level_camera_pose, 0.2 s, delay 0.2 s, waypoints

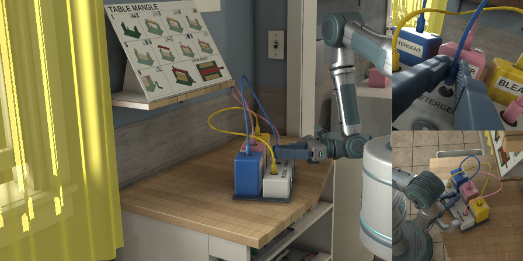R 237 490 1594, -100 0 -2, -2 0 100, 13. Base. Camera 596, -1 25 97, 100 4 0
R559622649400500498498500600013 B500500500

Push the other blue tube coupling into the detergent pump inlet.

R559626648400500498498500600000
